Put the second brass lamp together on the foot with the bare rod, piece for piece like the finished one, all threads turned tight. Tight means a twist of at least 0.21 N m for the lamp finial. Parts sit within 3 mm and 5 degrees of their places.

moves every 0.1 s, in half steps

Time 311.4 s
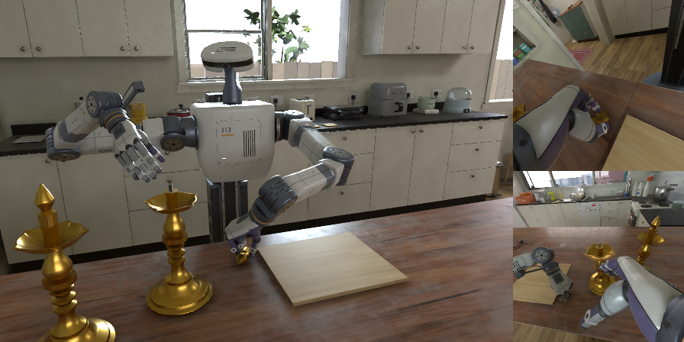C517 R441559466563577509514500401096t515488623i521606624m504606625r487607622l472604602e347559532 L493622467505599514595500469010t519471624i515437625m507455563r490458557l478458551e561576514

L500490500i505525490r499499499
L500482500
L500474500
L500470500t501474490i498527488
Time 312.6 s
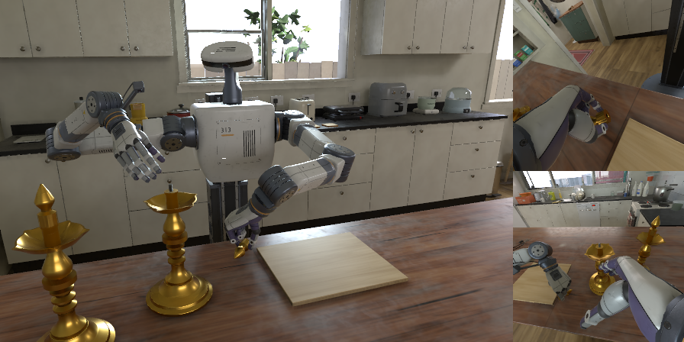C517 R441559466563577509514500401096t515488623i521606624m504606625r487607622l472604602e347559532 L493615467505599514595500469010t517471624i515437625m507455562r489457556l478458551e561573513

Lt506479493i503519493
L500496500t501479493
L500496500t498480494i503518494
L500496500t496481494
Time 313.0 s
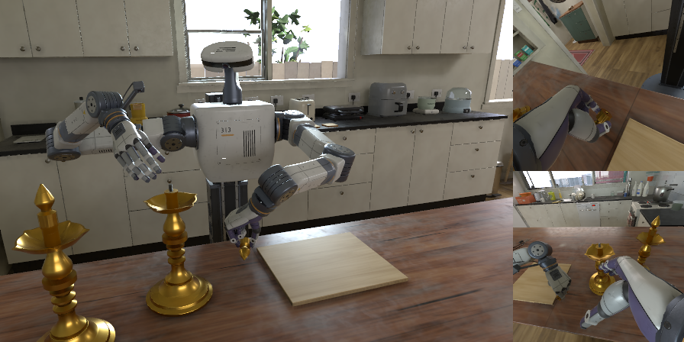C517 R441559466563577509514500401096t515488623i521606624m504606625r487607622l472604602e347559532 L493615467505599514595500469010t523471624i515437625m507455562r489457556l478458551e561573513

hold
hold
hold
Lt498482494i503519493
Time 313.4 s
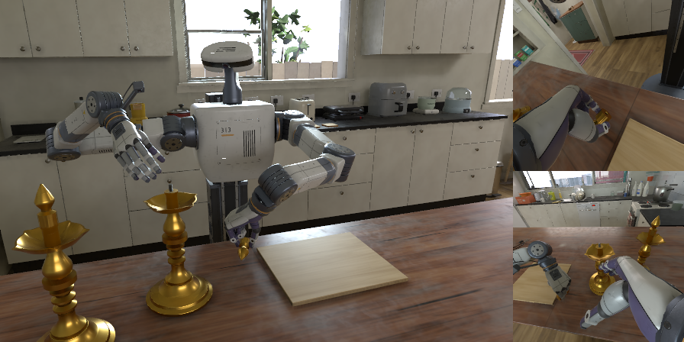C517 R441559466563577509514500401096t515488623i521606624m504606625r487607622l472604602e347559532 L493615467505599514595500469010t520471624i515436625m507455562r489457556l478458551e561572513

hold
hold
Lt498483494
hold
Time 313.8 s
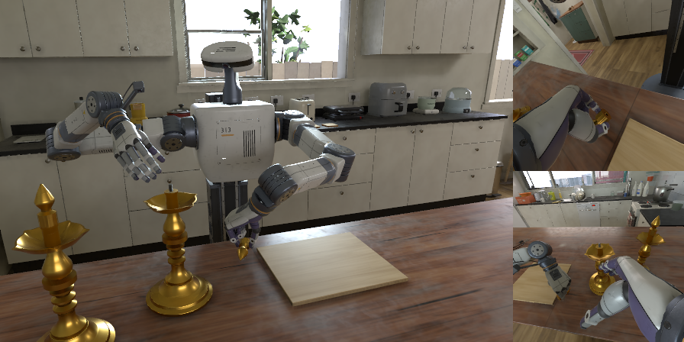C517 R441559466563577509514500401096t515488623i521606624m504606625r487607622l472604602e347559532 L493615467505599514595500469010t518471624i515436625m507455562r489457556l478458551e561572513

L500496500498500500500
L500490502494500503500
L500482502491502506500
L503466504485504509500
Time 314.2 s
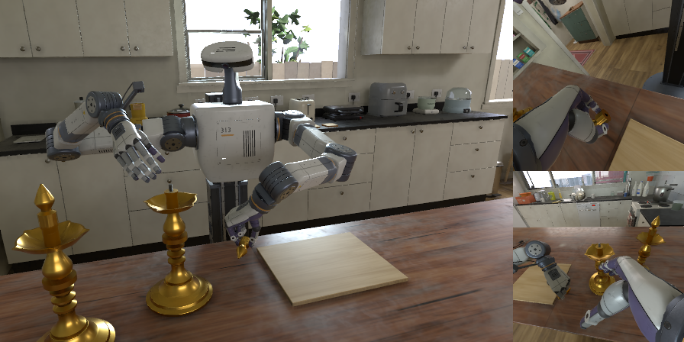C517 R441559466563577509514500401096t515488623i521606624m504606625r487607622l472604602e347559532 L493613467503599511595501468011t517471624i515436625m507455562r489457556l478458551e563572514

L500452502477506510500
L498440498470506513500e539478512
L493436495466508516500
L485434486465508518500
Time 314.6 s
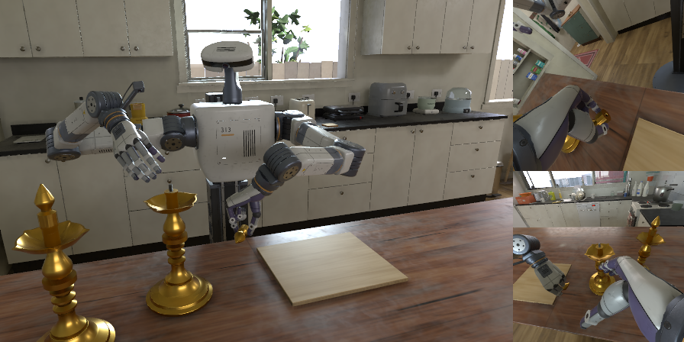C517 R441559466563577509514500401096t515488623i521606624m504606625r487607622l472604602e347559532 L492604466496600495594502465011t517471624i515436625m507455562r489457556l478458551e570569516

L480438481467508518500
L478442477467508518500
L478442477465510518500t499482494
L478442477465510518500
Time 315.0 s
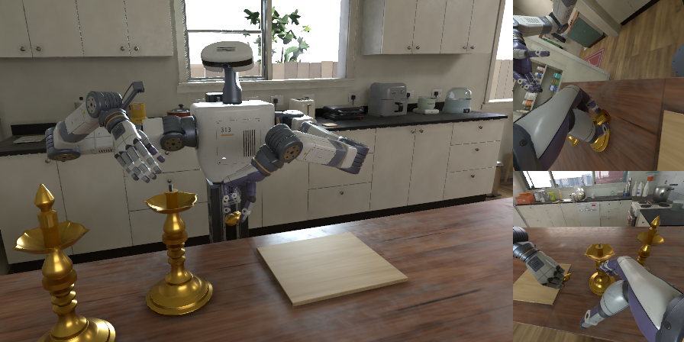C517 R441559466563577509514500401096t515488623i521606624m504606625r487607622l472604602e347559532 L487591461482594470590504458011t517471624i515436625m507455562r489457556l478458551e572568517

L478440477464508516500e504494501
L478442477464508516500e504492501
L477442475465508518500e502494500
L477442475465508518500
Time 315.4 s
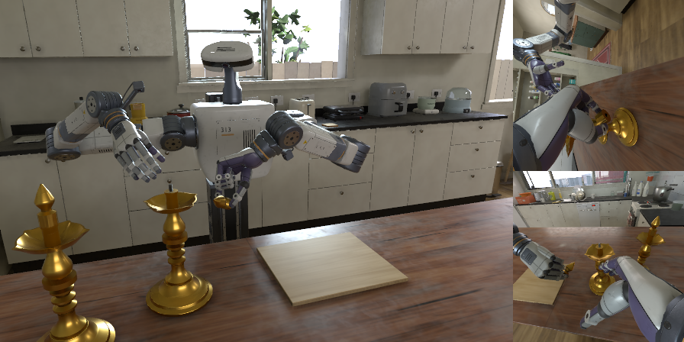C517 R441559466563577509514500401096t515488623i521606624m504606625r487607622l472604602e347559532 L483580456471583452588503452011t516471624i515436625m507455562r489457556l478458551e572567517

L477442475465508518500
L477444475465508518500
L477444475465510518500
L476444476464508516500
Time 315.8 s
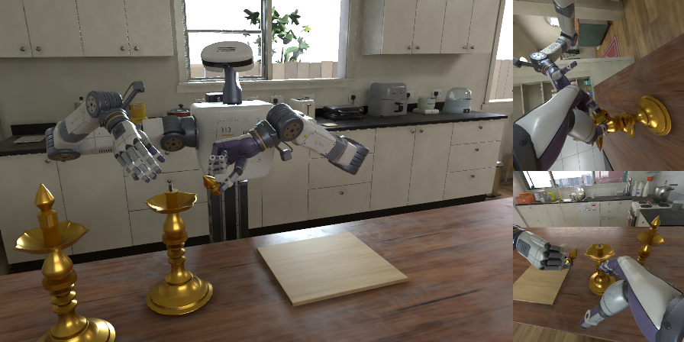C517 R441559466563577509514500401096t515488623i521606624m504606625r487607622l472604602e347559532 L477567450457562435584501446011t516471624i515436625m507455562r489457556l478458551e571568516

L477444474464508516500
L477444474465508518500
L477446475465508518500
L475450474465508518500
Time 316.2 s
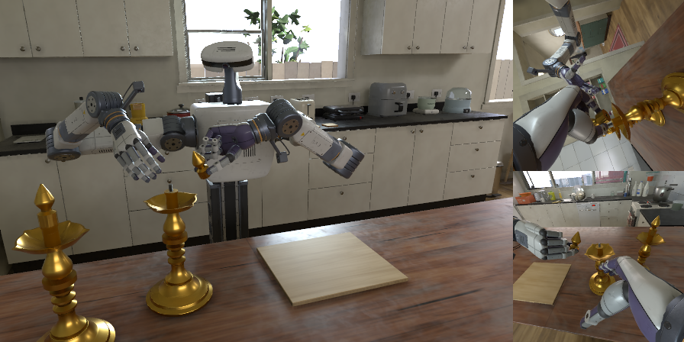C517 R441559466563577509514500401096t515488623i521606624m504606625r487607622l472604602e347559532 L473556445448543426581498442011t516471624i515436625m507455562r489457556l478458551e567571515

L474456470464508516500
L470472467464508516500e464522492
L467488463465508518500e456532493
L465508459465508518500e450540494
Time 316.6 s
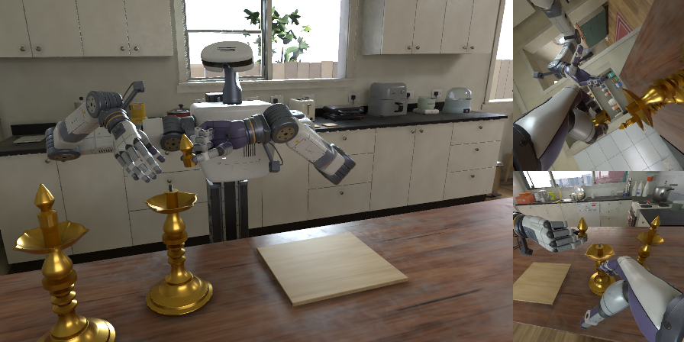C517 R441559466563577509514500401096t515488623i521606624m504606625r487607622l472604602e347559532 L466548437439514422578492438011t516471624i515436625m507455562r489457556l478458551e559575513

L462522456465508518500e449538497
L465528459468508516500e453526496
L470524467474506513500e461514497
L482514481483504507500
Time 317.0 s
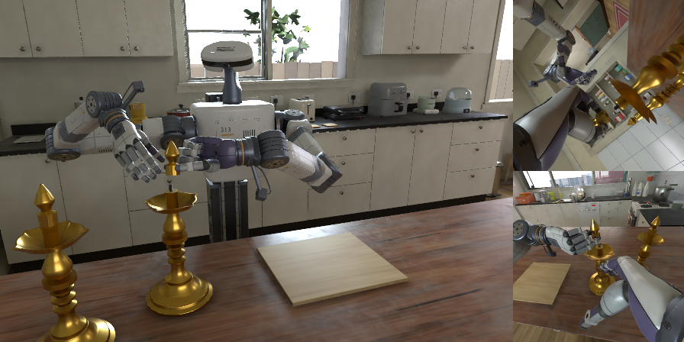C517 R441559466563577509514500401096t515488623i521606624m504606625r487607622l472604602e347559532 L459552429435491425576487436011t515471624i515436625m507455562r489457556l478458551e550581512

L493506493
hold
hold
L500498500
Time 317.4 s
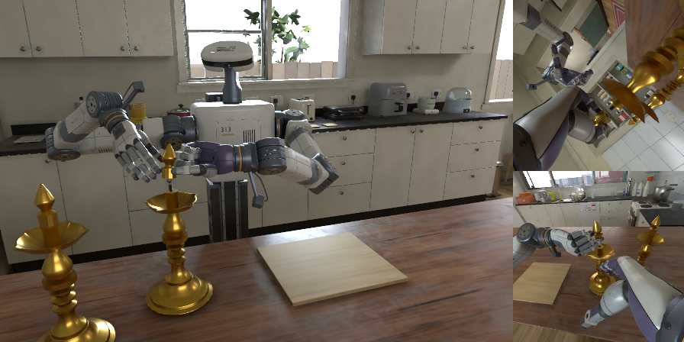C517 R441559466563577509514500401096t515488623i521606624m504606625r487607622l472604602e347559532 L458552428434488426575486436011t515471624i515436625m507455562r489457556l478458551e548581512

L500498500506498497500
L500498500515500495500e517468495
L500500502523500492500
L502502502527500489500e523444492
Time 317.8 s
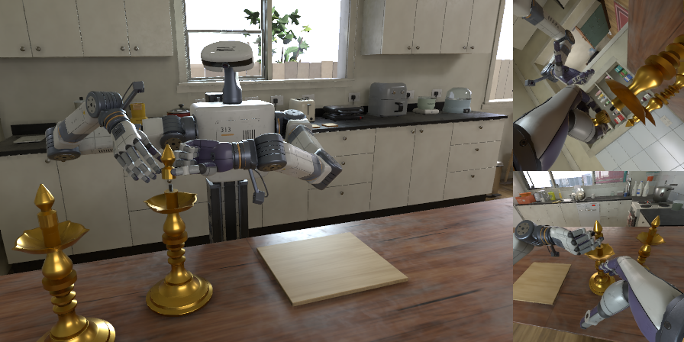C517 R441559466563577509514500401096t515488623i521606624m504606625r487607622l472604602e347559532 L458553428434496425575489435011t515471624i515436625m507455562r489457556l478458551e550576511

L502500502521500492500
L502498500511500496500
hold
Lt499482494
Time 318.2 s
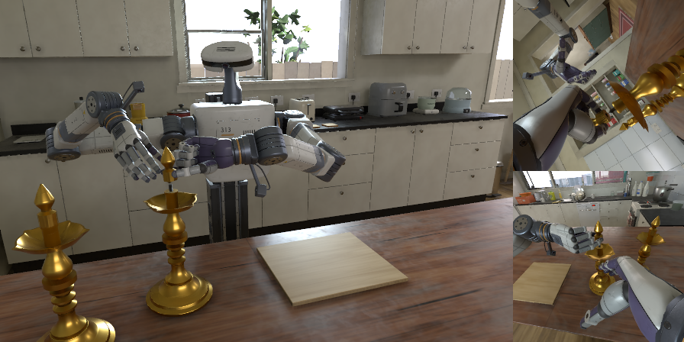C517 R441559466563577509514500401096t515488623i521606624m504606625r487607622l472604602e347559532 L459553428434506425575492434011t515471624i515436625m507455562r489457556l478458551e552571510

hold
L500500502
L500504502499500504500e509504505
L500510502497498509500e511512504
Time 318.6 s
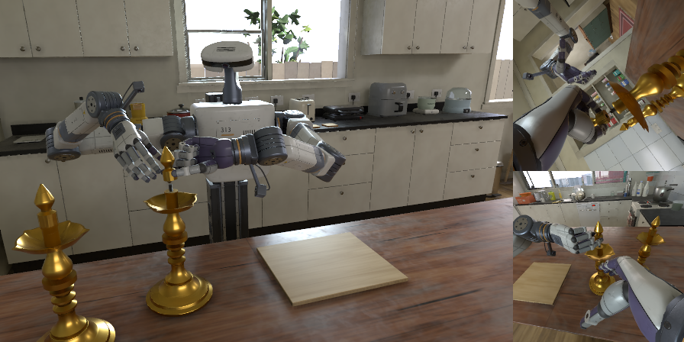C517 R441559466563577509514500401096t515488623i521606624m504606625r487607622l472604602e347559532 L459553429434505425575493434011t514471624i515436625m507455562r489457556l478458551e553571511

L500510500
L500508500498500502500
L498506502
L498508502
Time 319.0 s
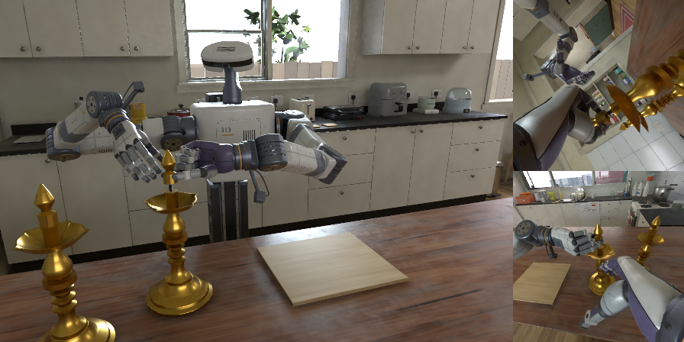C517 R441559466563577509514500401096t515488623i521606624m504606625r487607622l472604602e347559532 L459555428435503424575494435011t514471624i515437625m507455562r489457556l478458551e553573511

L500510500t502482495
L502508500
L500506500
hold
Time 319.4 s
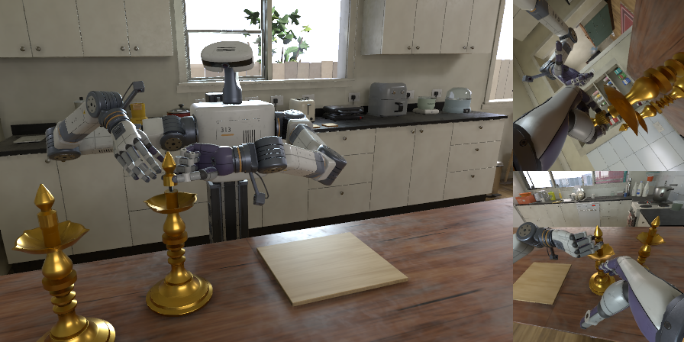C517 R441559466563577509514500401096t515488623i521606624m504606625r487607622l472604602e347559532 L458557429435503424575494434011t514472624i515436625m507455562r489457556l478458551e553574511

hold
hold
hold
L502502500
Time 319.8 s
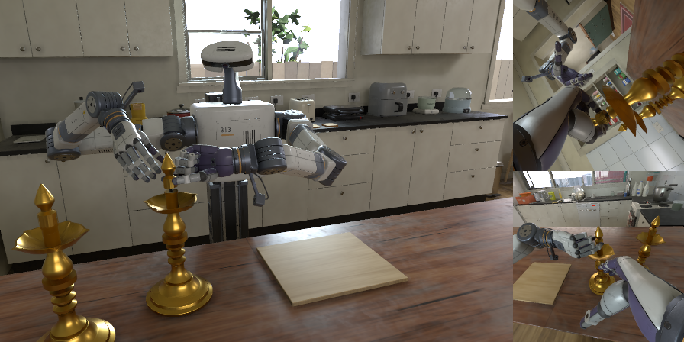C517 R441559466563577509514500401096t515488623i521606624m504606625r487607622l472604602e347559532 L458557429435503424575494435011t514472624i515436625m507455562r489457556l478458551e553574511

L502506500
L502508500
L502508500
hold
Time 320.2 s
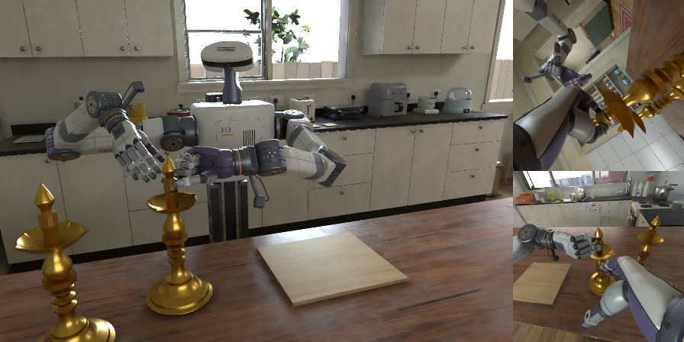C517 R441559466563577509514500401096t515488623i521606624m504606625r487607622l472604602e347559532 L458558429435502424575494435011t515471624i515436625m507455562r489457556l478458551e553575512

hold
Lt500486496i502515495
L502502500t500495499i501505499
Lt500501500i500499500
Lt500503500i500497500
Lt500505500i500496500
Lt500511500i500489500m500501505r500500503l500502504
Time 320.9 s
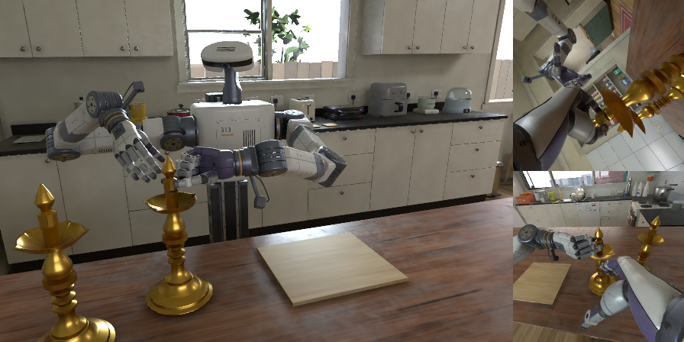C517 R441559466563577509514500401096t515488623i521606624m504606625r487607622l472604602e347559532 L459559429435503424575494435016t515475624i515432625m507455562r489457556l478458551e553575512

Lt500508500m500502507r500501504l500501503
Li500494500m500501508r501502507l501502506
Lm500500506r500501504l501500503
Lm500500505r500499503l500500503
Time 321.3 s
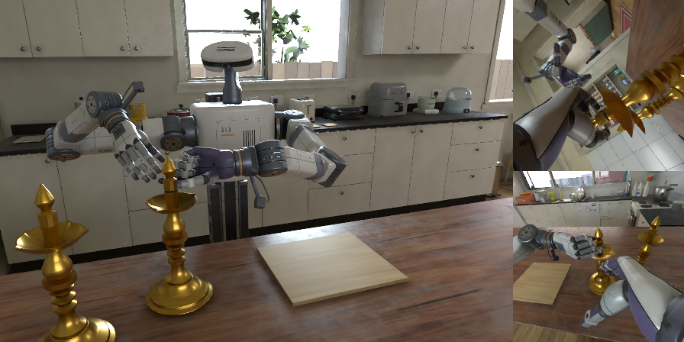C517 R441559466563577509514500401096t515488623i521606624m504606625r487607622l472604602e347559532 L459559429435503424575494435027t515482624i515423625m507457571r490459562l479460556e553575512

Lr500500502l500500502
Ri501500500m501500500r500484501l500495502 Lr500500502
Ri502500500r500456492l502471507
Ri502500500m502500500r502438465l506442491 Lr500500501l501500501
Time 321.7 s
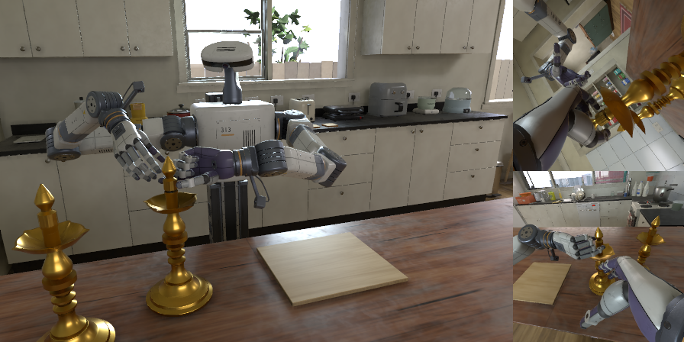C517 R441559466563577509514500401096t515488623i522605624m504606625r487596623l472600604e347559532 L459559429435503424575494435028t515483624i515423625m507457574r490459564l478460558e553575512

Rr503453448l507442463 Lr500501501
Rr502479458l505468455
Rl501493467 Lr500501501
Rl500500490
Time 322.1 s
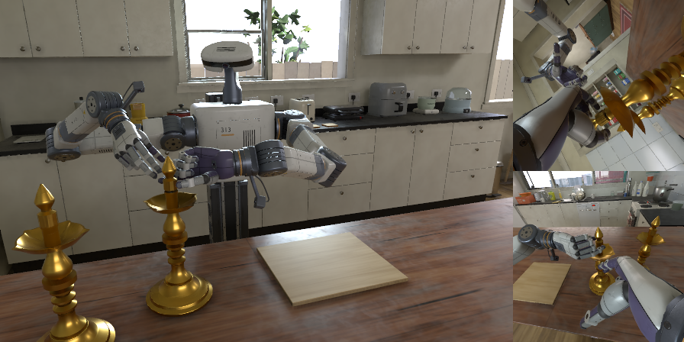C517 R441559466563577509514500401096t515488623i523606624m506606625r490539571l479538568e347559532 L459559429435503424575494435028t515483624i515423625m507457574r490460566l479460559e553575512

Rr500500498l501500498 L500500502l500501501
Rr500500498l501500498 L513496518
Rl500501497 L533492537t500504500i500497500
Rr500500498l500500498 L550490554502498500500t500516500i500485500e579504525
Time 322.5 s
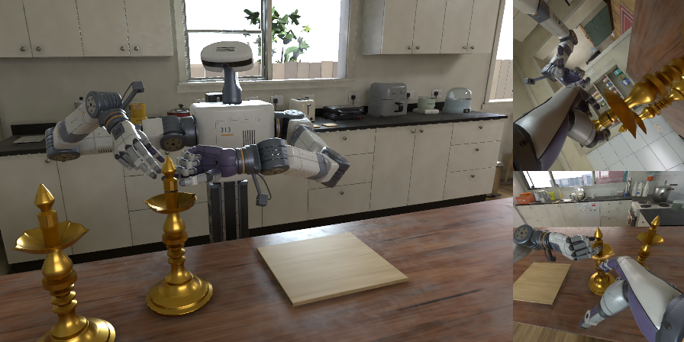C517 R440559466563577509514500401096t515488623i523606624m506606625r490539568l479539560e347559532 L461558432435503424576494435029t515483624i515423625m507457574r490460566l479461560e558576513

R502498500t500503501i501496501m500496500r500501498l500500499 L556492563506496499500t500524500i500476500e591494531
R508482486497494507500t500512501i500485501m500488500 L544496553516488497500t500520500
R515462469493486515500m500488500 L527500538525482494500
R523446455488478524500t500512500i500489500m500488500 L516504524531476493500
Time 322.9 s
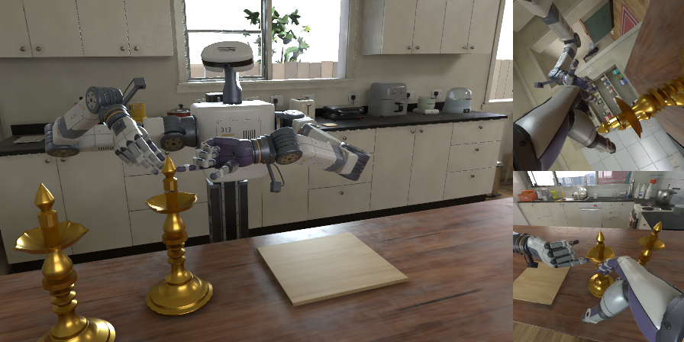C517 R442556464560580510518499402081t515498625i523592626m506596625r490540566l479539559e348554529 L470557442441511420580499440064t515507624i515400625m507457574r490460566l479461560e574572518

R525438447487474529500t500511500i500489500m500488500 L513506518531476493500
R529432444487474529500t500513500i500488500m500488500 L513506518531476493500
R529430444487474529500t500513500i500489500m500488500 L512506520533476492500
R529434446487474529500t500508500i500498500m500497500 L514508520533474492500e514370522
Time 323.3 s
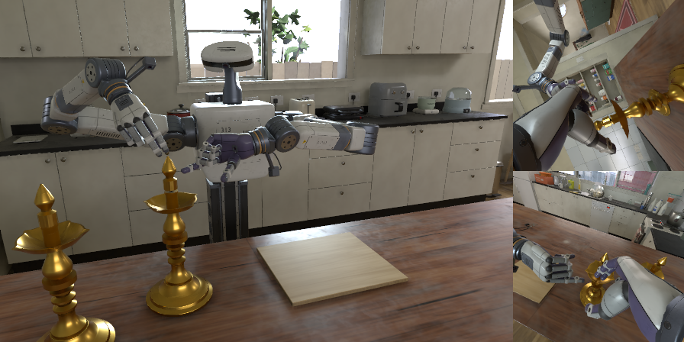C517 R446545454543589511534496406057t515510624i523580626m506583625r490540566l479539559e357533518 L473559445454529416588505453064t515508624i515400626m507457574r490460566l479461560e581553521

R529438444485474529500t499500500i500498500m500498500 L512510520533474492500
R529456442485474529500t500499500m500499500 L513508518531474493500
R532472440485474529500t501515498i500490499m500490498r500500498l500501499 L513508518533474492500
R533498435487474529500t500502500i500499500m500498500r500501500l500501500e568464450 L513508518533474492500
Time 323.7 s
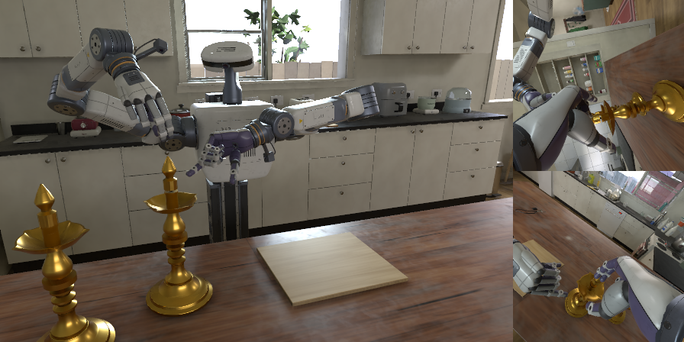C517 R452534441520598508553496416044t515517624i523575625m506577625r490540566l479539559e371518509 L476562450473552419596509473064t515508624i515400626m507457574r490460566l479461560e579527526

R535516431487474529500t501509499i500496499m500495499e568478448 L513510516533474492500
R530528438488478524500t500495501i500504500m500502501r500500501l500500501 L511510514533474492500
R524524449489482520500 L510510510533474492500
R515516469492488512500 L510510508531474493500
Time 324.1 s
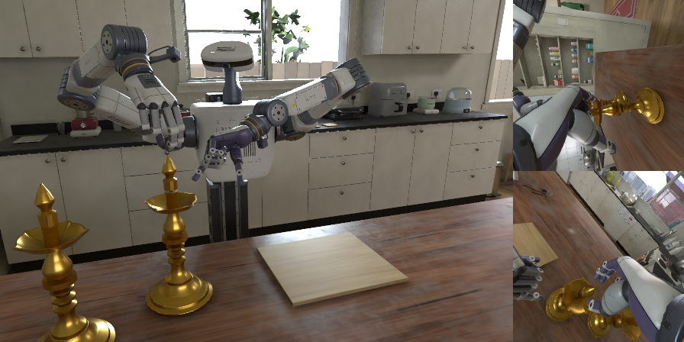C517 R457538429502600502566500425041t515519624i523575625m506575625r490540566l478539560e383515500 L480565453490570429599508493064t515508624i515400626m507457574r490460566l479461560e572511531

L508510509531474493500
L507512505531474493500e460470503
L504512501531474493500e459478499
L507520495531476501500e474496490
